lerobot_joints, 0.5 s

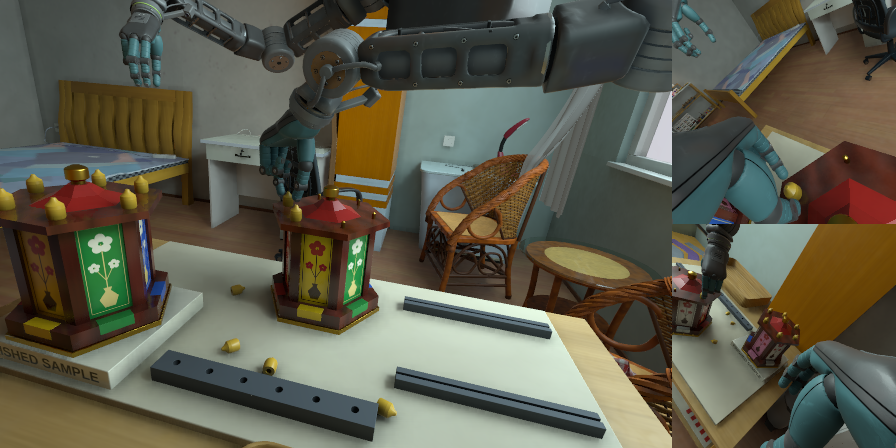R joints 35 49 -22 87 82 -80 -46, 571 -339 1146, 0 0 -100, 50 87 0, 63, tips 15 8 124, 23 86 125, 6 86 126, -10 40 66. L joints 41 42 -68 102 72 -51 -32, 444 71 989, 0 0 -100, -18 98 0, 14, tips 15 -26 124, 15 -67 125, 6 -43 74, -10 -40 66. Torso joints 553. Base. Camera 727 579 1143, -57 -75 -34, -81 58 8
{"right_j1.pos": 35.4, "right_j2.pos": 49.0, "right_j3.pos": -22.3, "right_j4.pos": 86.7, "right_j5.pos": 82.0, "right_j6.pos": -80.2, "right_j7.pos": -46.4, "right_grip.pos": 66, "right_thumb_x.pos": 15.2, "right_thumb_y.pos": 8.0, "right_thumb_z.pos": 124.1, "right_index_x.pos": 23.4, "right_index_y.pos": 85.6, "right_index_z.pos": 125.5, "right_middle_x.pos": 6.0, "right_middle_y.pos": 86.2, "right_middle_z.pos": 125.5, "right_ring_x.pos": -9.9, "right_ring_y.pos": 39.9, "right_ring_z.pos": 65.9, "left_j1.pos": 40.7, "left_j2.pos": 42.5, "left_j3.pos": -67.7, "left_j4.pos": 102.4, "left_j5.pos": 72.0, "left_j6.pos": -51.3, "left_j7.pos": -32.4, "left_grip.pos": 15, "left_thumb_x.pos": 14.6, "left_thumb_y.pos": -26.3, "left_thumb_z.pos": 124.4, "left_index_x.pos": 14.7, "left_index_y.pos": -67.4, "left_index_z.pos": 125.3, "left_middle_x.pos": 6.3, "left_middle_y.pos": -43.3, "left_middle_z.pos": 73.7, "left_ring_x.pos": -10.1, "left_ring_y.pos": -40.5, "left_ring_z.pos": 65.6, "t1.pos": 552.9, "forward.pos": 0.0, "left.pos": 0.0, "turn_left.pos": 0.0}

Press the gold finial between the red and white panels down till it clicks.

{"right_j1.pos": 35.4, "right_j2.pos": 49.0, "right_j3.pos": -22.3, "right_j4.pos": 86.7, "right_j5.pos": 82.0, "right_j6.pos": -80.1, "right_j7.pos": -46.4, "right_grip.pos": 66, "right_thumb_x.pos": 15.2, "right_thumb_y.pos": 8.0, "right_thumb_z.pos": 124.1, "right_index_x.pos": 23.4, "right_index_y.pos": 85.6, "right_index_z.pos": 125.5, "right_middle_x.pos": 6.0, "right_middle_y.pos": 86.2, "right_middle_z.pos": 125.5, "right_ring_x.pos": -9.9, "right_ring_y.pos": 39.9, "right_ring_z.pos": 65.9, "left_j1.pos": 40.3, "left_j2.pos": 42.3, "left_j3.pos": -67.8, "left_j4.pos": 101.6, "left_j5.pos": 72.0, "left_j6.pos": -50.7, "left_j7.pos": -33.1, "left_grip.pos": 7, "left_thumb_x.pos": 14.7, "left_thumb_y.pos": -31.3, "left_thumb_z.pos": 124.4, "left_index_x.pos": 14.7, "left_index_y.pos": -62.4, "left_index_z.pos": 125.3, "left_middle_x.pos": 6.3, "left_middle_y.pos": -43.3, "left_middle_z.pos": 73.8, "left_ring_x.pos": -10.1, "left_ring_y.pos": -40.5, "left_ring_z.pos": 65.7, "t1.pos": 553.0, "forward.pos": 0.0, "left.pos": 0.0, "turn_left.pos": 0.0}
